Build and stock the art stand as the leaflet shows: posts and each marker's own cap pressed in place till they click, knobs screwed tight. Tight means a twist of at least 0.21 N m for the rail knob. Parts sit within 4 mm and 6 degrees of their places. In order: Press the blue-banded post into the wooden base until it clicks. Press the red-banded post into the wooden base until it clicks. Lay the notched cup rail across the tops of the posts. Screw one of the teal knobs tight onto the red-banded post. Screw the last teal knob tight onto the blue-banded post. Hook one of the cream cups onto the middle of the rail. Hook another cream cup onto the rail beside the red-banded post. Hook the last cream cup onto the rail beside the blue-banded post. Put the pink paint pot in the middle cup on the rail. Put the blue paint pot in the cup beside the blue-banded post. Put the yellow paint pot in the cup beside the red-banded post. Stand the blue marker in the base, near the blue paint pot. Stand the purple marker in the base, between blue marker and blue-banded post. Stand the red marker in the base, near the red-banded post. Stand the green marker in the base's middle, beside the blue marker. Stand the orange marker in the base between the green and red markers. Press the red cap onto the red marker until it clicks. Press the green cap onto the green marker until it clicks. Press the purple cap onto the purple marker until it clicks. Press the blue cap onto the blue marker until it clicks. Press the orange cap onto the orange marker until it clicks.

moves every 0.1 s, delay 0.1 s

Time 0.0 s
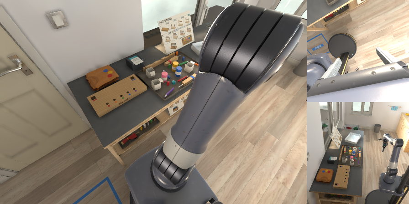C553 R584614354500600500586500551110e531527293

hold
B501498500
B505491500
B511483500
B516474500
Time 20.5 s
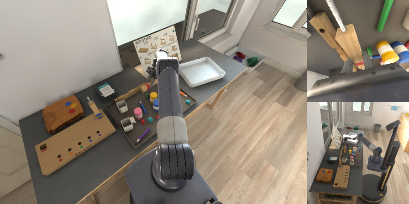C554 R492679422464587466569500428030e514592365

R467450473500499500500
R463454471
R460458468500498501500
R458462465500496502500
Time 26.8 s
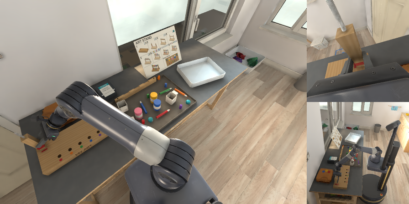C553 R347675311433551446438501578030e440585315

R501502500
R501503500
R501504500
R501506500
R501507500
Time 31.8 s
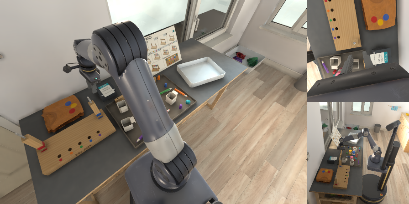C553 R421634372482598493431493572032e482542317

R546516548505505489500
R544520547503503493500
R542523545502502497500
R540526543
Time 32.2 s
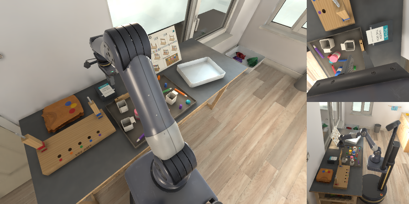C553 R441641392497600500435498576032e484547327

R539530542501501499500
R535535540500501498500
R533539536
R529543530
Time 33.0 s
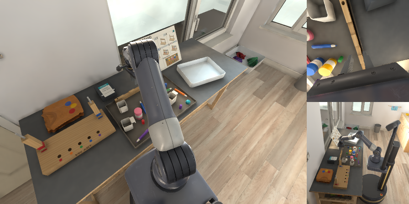C554 R467672420500600499437501578032e491570351

R503514500
R501506499
hold
hold
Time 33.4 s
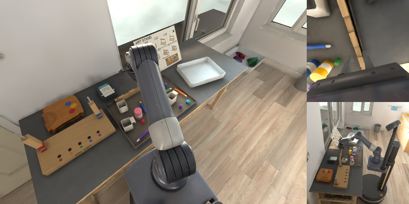C554 R469679421501600499437501578032e491574354

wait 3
R500500499
hold
hold
R500499499
hold
R500499499500500500495
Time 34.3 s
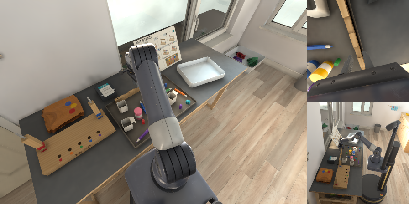C554 R468680421501600499437501578032e491574353

R501505500
R502514500
R502520500
R501521500
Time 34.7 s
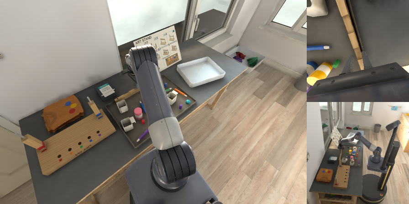C554 R469684421501600499437501578027e490576354

R501519499
R501514499
R501507499
R500502500
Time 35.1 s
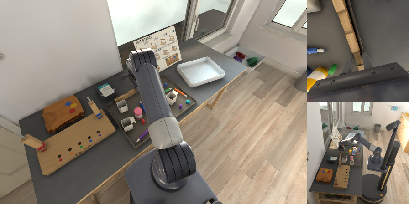C554 R469691421501600499437501578027e490581357

hold
R500499499501500500482
hold
R501499499
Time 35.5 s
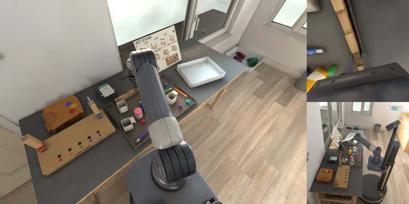C554 R469691421501600500437500578021e490581357

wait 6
R501500500
hold
hold
R501490500
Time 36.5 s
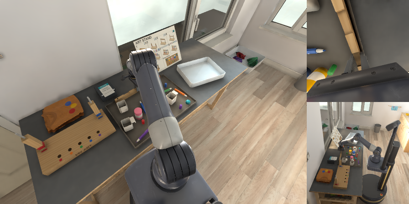C554 R469691421501600500437500578018e490581357

R501479500
R500467500
R499460498
R494451493
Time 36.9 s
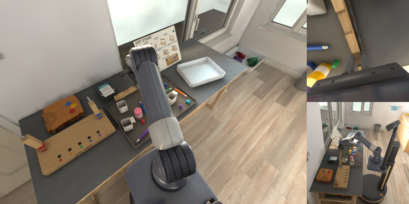C554 R469682421501600501437500578018e491576354

R488444488
R481443481
R475447475
R469452469
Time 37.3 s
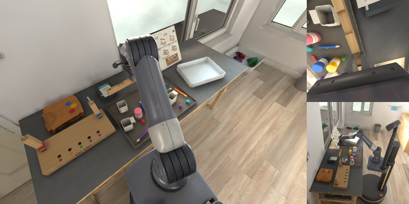C554 R463659415501600501437500578018e490563346

R465457465
R462463463
R461467461
R459471459
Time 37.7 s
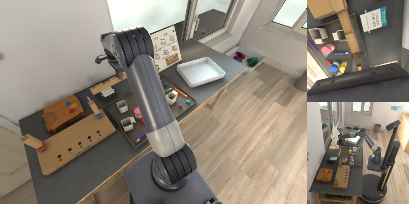C554 R447641400501600501437500578018e486551333

R458474458
R457477458
R457480457
R456483457
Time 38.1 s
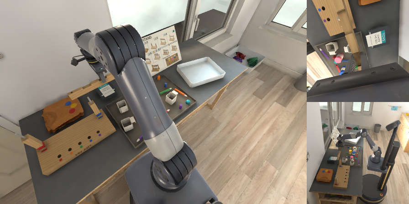C554 R428631383501600501438500578018e480545322

R456486456
R455488455
R455490455
R455493456499500501500
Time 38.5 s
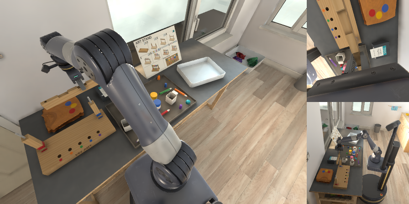C553 R408625364501600501438500578018e473544313

R456497456
R457502457
R461506461
R468511468
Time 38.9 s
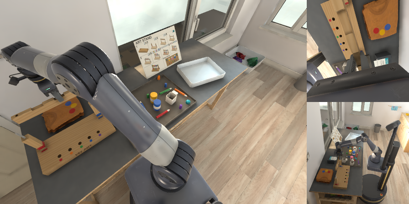C553 R389625345501600500438500578018e463548307

R478514476
R489515487
R496513495
R500507499
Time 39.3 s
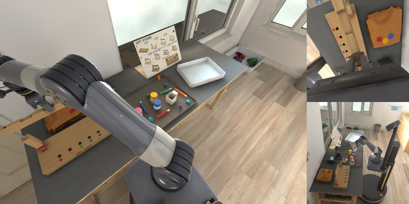C553 R380632337501600500438500578018e456553304

hold
R502498500
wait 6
R501500500
R500501500
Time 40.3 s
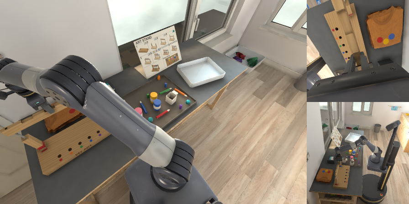C553 R380633337500600500438500578018e456554304

R500503500500501500500
R501504500
R502505499
R502504499
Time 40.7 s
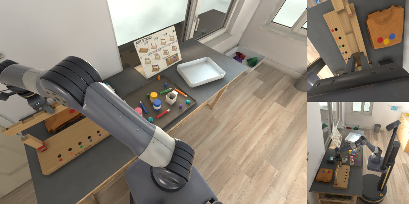C553 R380635337500600500438500579018e455555304

R501504500
R501504500
R502504500
R502504500
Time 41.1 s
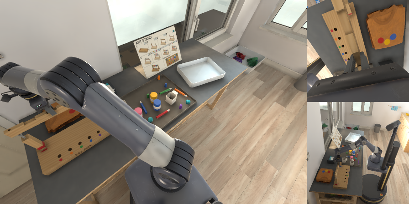C553 R380638337501600500438501579018e454555304

R501504500
R501505499
R502505499
R502504500
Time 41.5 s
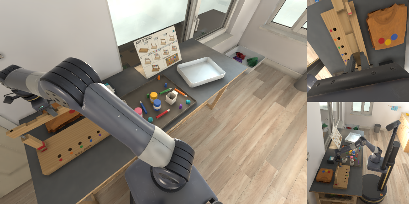C553 R380641337501600500438501579018e454556304

R501503500
R501504500
R501504499
R502504499
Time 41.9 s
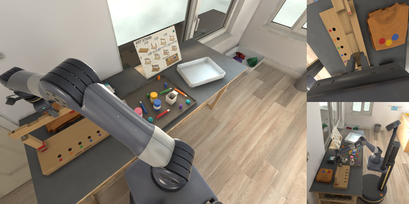C553 R380643337500600500438500579018e453557305

R502504500
R501504500
R501504500
R501504499
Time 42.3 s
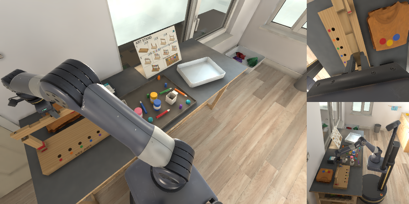C553 R380645337501600500438501579018e453557305

R502505500
R501504500
R501504500
R501504499
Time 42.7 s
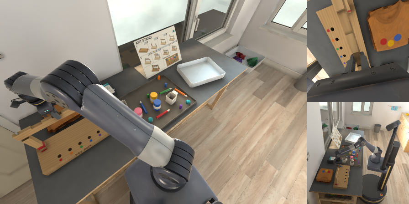C553 R380648337501600500438501579018e452558305

R502504499
R501498500
hold
R501499500500500500500
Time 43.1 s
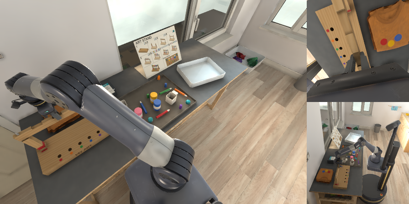C553 R380649337501600500438501579018e452558305

hold
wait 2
R501499500500500500510
R501499500500500500509
R502499499
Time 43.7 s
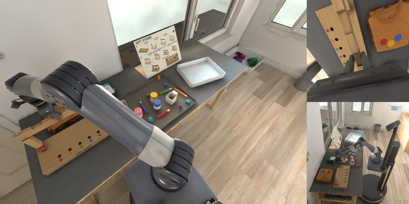C553 R379649337501600500438501578027e452559305

R502492499
R501482500
R505474501
R511471502500500500518
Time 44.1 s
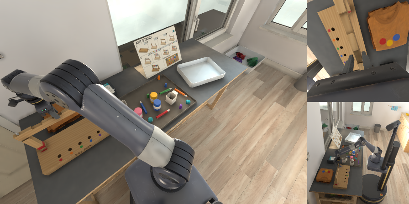C553 R380644337501600500438500579027e453557305

R523472506500501500500
R537478512500502500500
R551486516500504500500
R558493518500505500500
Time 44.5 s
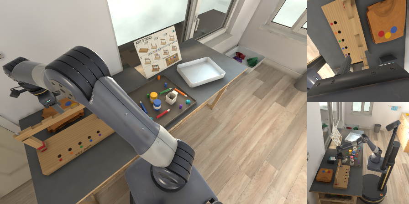C553 R391634341500600500440500580045e461549304

R561499518500506500500
R562503519500508500500
R562505519500509499500
R561507518500509499500
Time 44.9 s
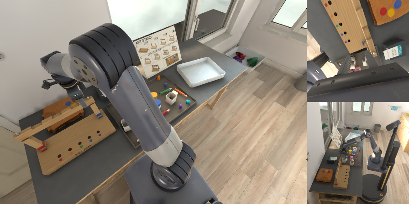C553 R417634349500600500449500586045e478538304

R561510518500509499500
R561511519499510500500
R561512519499510500500
R560513519500510500500
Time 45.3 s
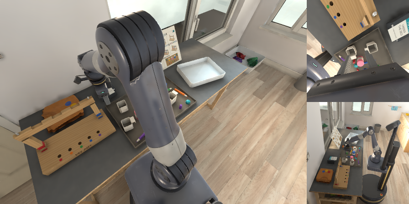C553 R443638357500600499462501592045e490533305

R560514519501510499500
R560514519500510499500
R560515519500509499500
R559516518500509499500
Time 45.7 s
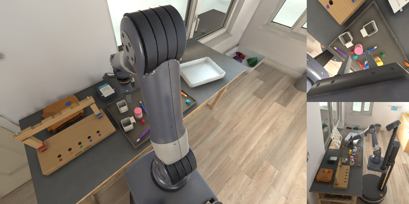C553 R469644365500600498476502597045e499531307

R559518518501510499500
R558518519501510500500
R559518519500510500500
R558519519500510499500
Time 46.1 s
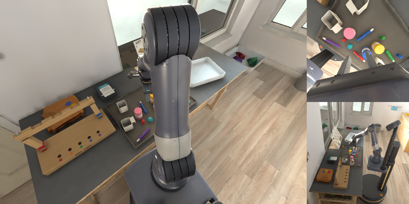C553 R495652372499600498490501600045e507533314

R558520519501509499500
R557521519501509499500
R558522519501510499500
R558522519501510499500
